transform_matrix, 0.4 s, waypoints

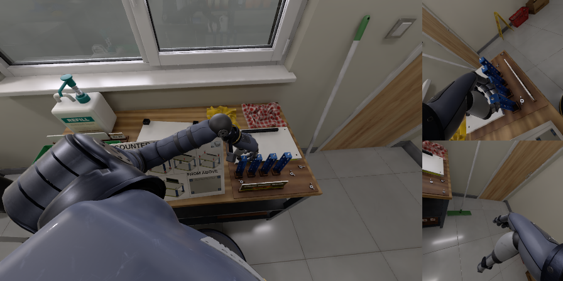R 349 -485 317, 0 0 -100, 100 0 0, 96, tips 15 -12 123, 21 106 124, 4 106 125, -13 107 122, -28 104 102. L 444 129 182, 0 0 -100, -68 73 0, 19, tips 15 -31 124, 24 -64 125, 5 -65 125, -12 -58 122, -28 -60 109. Base. Head 37 54. Camera 109 44 740, 47 36 -81, 60 -80 0
right matrix: 0.000 1.000 0.000 0.349 1.000 0.000 0.000 -0.485 0.000 0.000 -1.000 0.317; gripper: 0.096; thumb: 0.015 -0.012 0.123; index: 0.021 0.106 0.124; middle: 0.004 0.106 0.125; ring: -0.013 0.107 0.122; little: -0.028 0.104 0.102
left matrix: -0.733 -0.680 0.003 0.444 -0.680 0.733 0.000 0.129 -0.002 -0.002 -1.000 0.182; gripper: 0.019; thumb: 0.015 -0.031 0.124; index: 0.024 -0.064 0.125; middle: 0.005 -0.065 0.125; ring: -0.012 -0.058 0.122; little: -0.028 -0.060 0.109
base: 0.000 0.000 0.000
head: 0.647 0.941

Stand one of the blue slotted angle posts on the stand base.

left matrix: -0.727 -0.686 0.001 0.448 -0.686 0.727 0.002 0.134 -0.002 0.001 -1.000 0.219; gripper: 0.004; thumb: 0.020 -0.067 0.106; index: 0.020 -0.040 0.116; middle: 0.005 -0.051 0.119; little: -0.027 -0.060 0.109
head: 0.646 0.941
